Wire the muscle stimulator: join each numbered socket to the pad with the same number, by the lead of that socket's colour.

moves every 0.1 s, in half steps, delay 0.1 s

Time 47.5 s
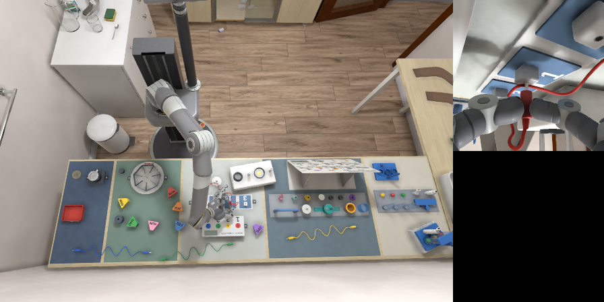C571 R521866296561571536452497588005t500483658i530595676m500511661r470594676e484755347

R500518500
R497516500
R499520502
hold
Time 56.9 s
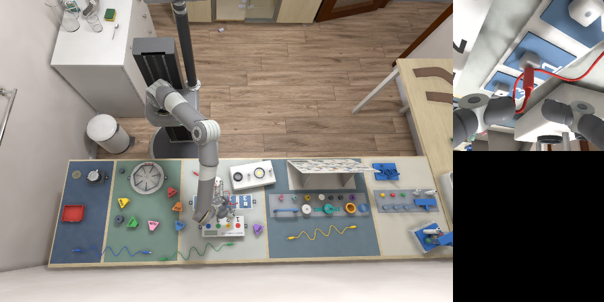C571 R518857294548583528450500587025t500475658i530625657m500523660r470625657e490744357

R469466510501512523500
R468474514505514531500
R470484518509514533500
R475492522509514533500
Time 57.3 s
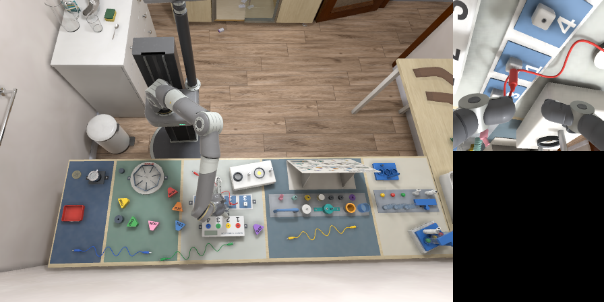C571 R510851297534590526461488591024t500475658i530625657m500523660r470625657e495739364

R478498524511512532500e532518527
R481500523513510534500
R481504523513510534500
R483504525514510532500
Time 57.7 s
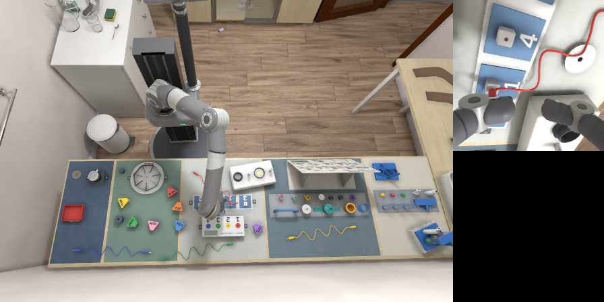C571 R505851302513594532474472593024t500475658i530625657m500523660r470625657e501743369

R482506526516510533500
R482506526516510533500
R480508528513508534500
R480506528510508534500
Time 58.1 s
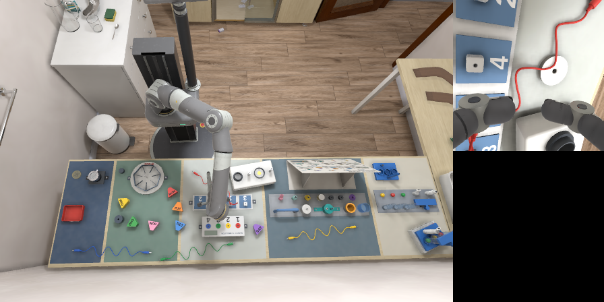C571 R500852309490590542492457590024t500475658i530625657m500523660r470625657e505750370

R479506529509508533500
R478506531508508535500
R477506533502508536500
R479508534499508536500
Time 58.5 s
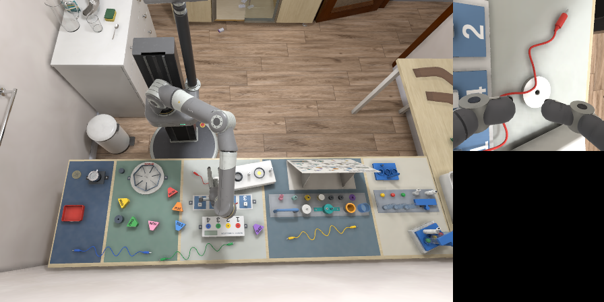C571 R496853315473585546508454589024t500475658i530625657m500523660r470625657e510756374

R479508534495508535500
R477506533493508534500
R477506533492508536500
R478508531492510536500
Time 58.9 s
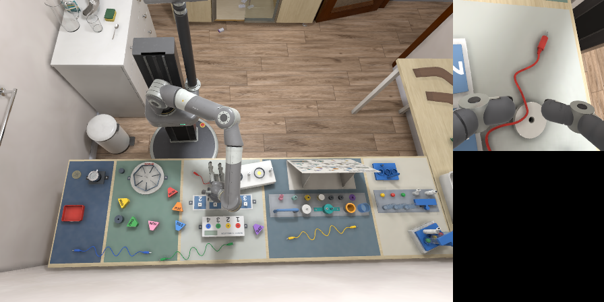C571 R490854322454577544525463590024t500475658i530625657m500523660r470625657e516763383

R479510529493510534500e524554536
R477510530493510534500e523570533
R475516532496512534500e517578531
R475522532497512532500e510580524
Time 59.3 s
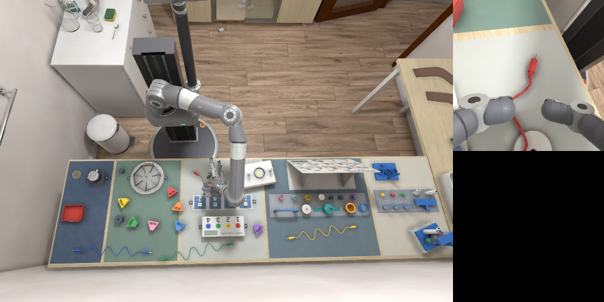C571 R485857329440566545541477588024t500475658i530625657m500523660r470625657e521777391

R479528527502510528500e502574511
R482532522504510522500e495566497
R488536514505508513500e492550494
R495530507
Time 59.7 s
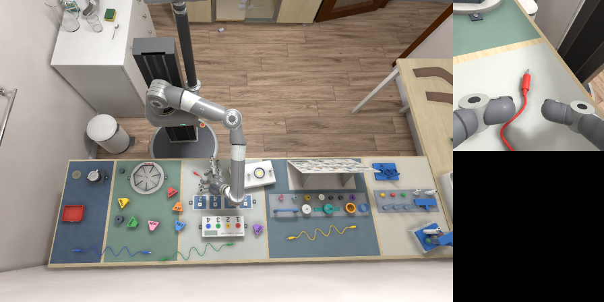C571 R481863334433554550550483585024t500475658i530625657m500523660r470625657e520791392

R498520503
R497506500500500500500
hold
R500500500
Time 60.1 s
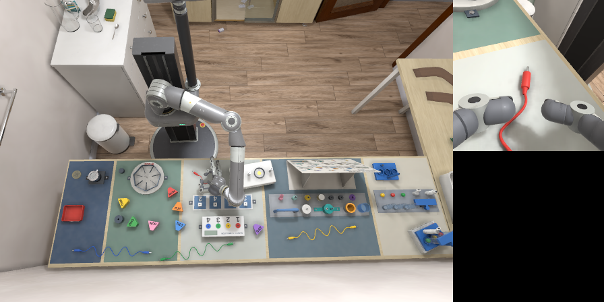C571 R481865334433554551550483585024t500475658i530625657m500523660r470625657e520793391

R496502502
R473506520500502500500
R449514538500504500500
R451520539500504500500
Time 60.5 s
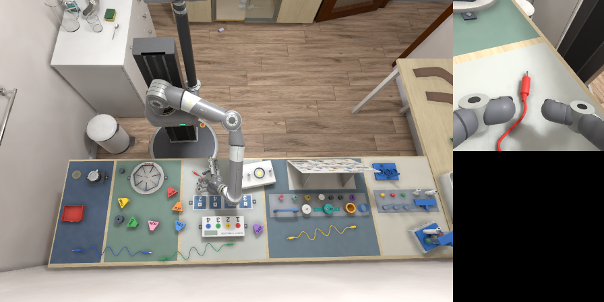C571 R475867339434554552552483584024t500475658i530625657m500523660r470625657e521795395

R463524528500504500500
R477526516500504500500
R486524510500504500500
R494520505500504500500
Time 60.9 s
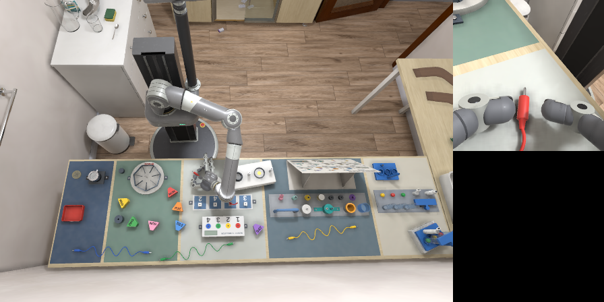C571 R469872343435554554554483582024t500475658i530625657m500523660r470625657e521800398

R497518500
R500514500500502500500
R500510500
R500506500
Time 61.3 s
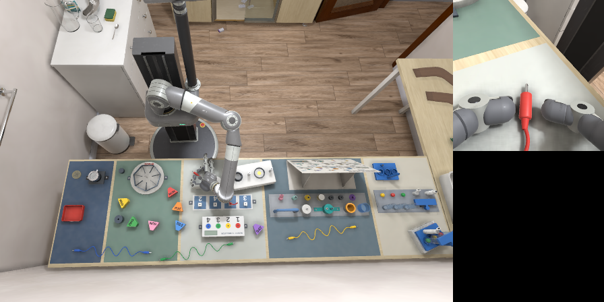C571 R469875343436554555556483581024t500475658i530625657m500523660r470625657e520802397

R499506502
hold
hold
Rt500504500m500495500
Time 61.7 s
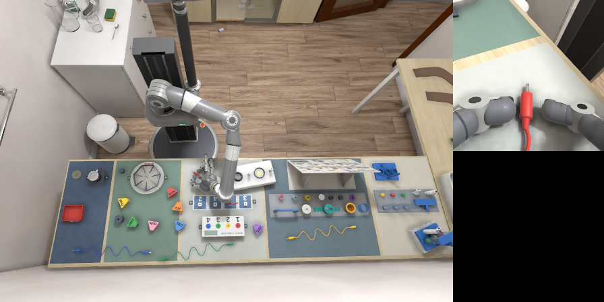C571 R469875343436554554556484582024t500476657i530625657m500523660r470625657e520802397

hold
Rm500495500
Rt500504500m500495500
Rm500495500
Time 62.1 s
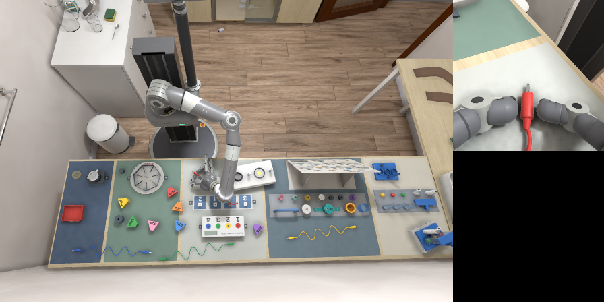C571 R469875343436554554556484582015t500478658i530625657m500517660r470625657e520802397

Rt500504500m500495500
Rt500504500m500495500
Rt500505500m500495500
Rt500505500m500498500
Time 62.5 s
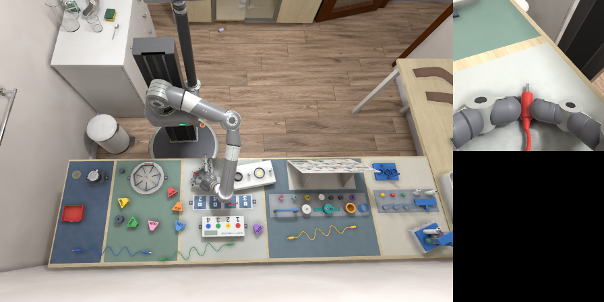C571 R469875343436554554556484582006t500482658i530625657m500511660r470625657e520802397

Rt500505500m500501500
Rt500506496i500498502m500489494r500497502
Rt500512492i500495504m500478486r500494505
Rt500517488i500491507m500470478r500493506
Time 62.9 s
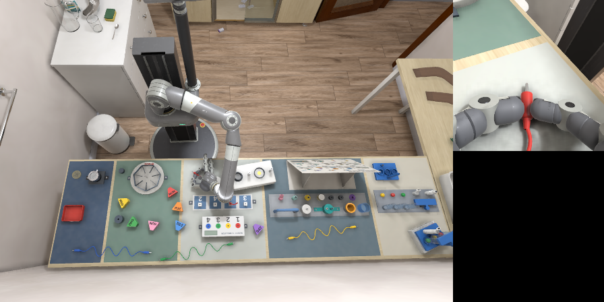C571 R469876343436554555556484581005t500483658i530622659m500511661r470622659e520802397

Ri500492506r500492506
R502498501t500519487i500492506m500470478r500492506
R502486501i500492505r500492506
R499470502i500492505r500492505
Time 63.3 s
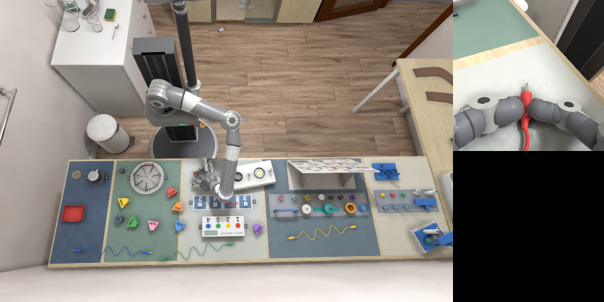C571 R469874343436554555556483581005t500483659i530612667m500511661r470614666e520801397

R499454502t500518488i500492505m500472480r500492505
R500458500t500514490i500492505m500477484r500492505
Rt500511493i500492505m500482489r500492505
R498496499t500509494i500491504m500484491r500492505
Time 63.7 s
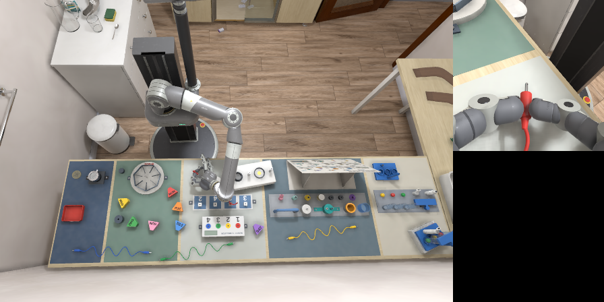C571 R469867343436554555555483581005t500483659i530602673m500511661r470604672e522796398

Ri500493503r500491504
R500500500i500495502r500494503
Rm500484490
R503486500498498499500r500498501
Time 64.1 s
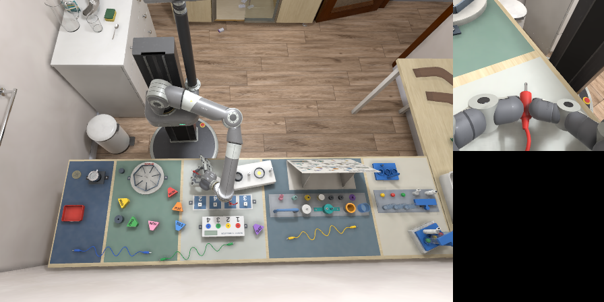C571 R469867343436554555556483581005t500483659i530595676m500511661r470596676e521796398

R507460497496498495500
R519434491494496491500
R535416485491494489500
R551410480489492485500
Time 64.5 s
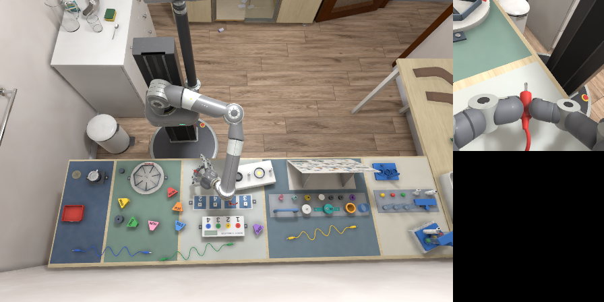C571 R473854341438560550552483584005t500483659i530595676m500511661r470595677e524785401

R563416476487490481500
R571424472485490480500
R577434471486490478500
R582446470487490476500
